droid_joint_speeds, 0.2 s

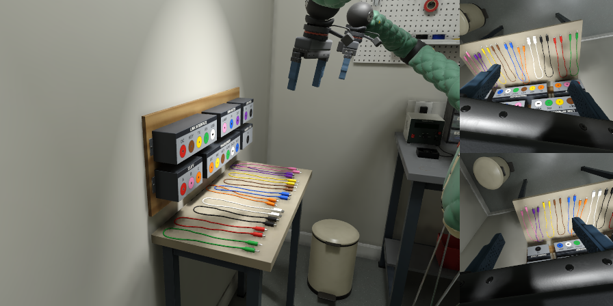R joints 120 56 -85 127 -67 98 -119, 552 -197 1224, 16 4 -99, -23 97 0, 110. L joints -16 136 43 127 128 -70 45, 552 204 1224, 17 -4 -99, 23 97 0, 110. Torso joints 584. Base. Camera 224 1111 1321, 51 -81 -30, -85 -53 1

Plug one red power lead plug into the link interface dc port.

[0.01, -0.02, 0.00, 0.00, 0.00, 0.00, 0.02, 0.00, 0.01, -0.02, -0.01, 0.01, -0.01, 0.00, -0.01, 0.00, 0.000, 0.042, -0.163, 0.48]
